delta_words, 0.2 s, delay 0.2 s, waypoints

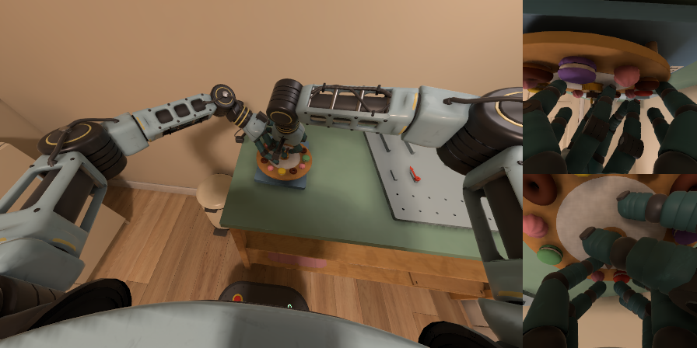R 90 391 417, 19 89 41, -91 0 41, 11, tips 18 -14 131, 19 14 131, -19 12 131, -19 -12 131. L 64 389 412, 79 60 -15, 17 2 98, 99, tips 18 59 131, 19 -56 131, -19 -55 131, -19 56 131. Base. Camera 455, 0 80 61, 100 0 0

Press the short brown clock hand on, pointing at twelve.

R right 1 down 3 tipaway 0 close 3t501503500i500498500m500494500r500506500 L right 2 down 6 tipaway 1 cw 1 close 1t501498501i500499500m500500500r500500500 B500500499
